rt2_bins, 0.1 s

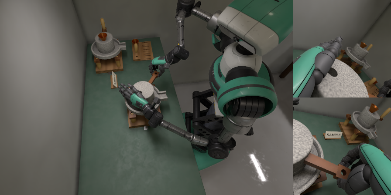R 406 -68 204, 8 10 -99, 91 -42 3, 25, tips 8 28 123, 17 68 126, 3 70 126, -14 62 122, -28 63 109. L 483 42 207, 7 -97 -23, -98 -3 -18, 29, tips 55 -104 74, 26 -141 100, 4 -153 102, -18 -145 98, -39 -121 87. Base. Camera 354 615 976, 8 -55 -83, -99 -15 0

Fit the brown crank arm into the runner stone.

0 128 128 129 127 129 125 226 128 128 128 128 128 128 128 128 128 128 128 128 128 128 128 128 128 128 128 128 128 179 128 128 128 128 128 128 128 128 128 128 128 128 128 128 128 128 128 128
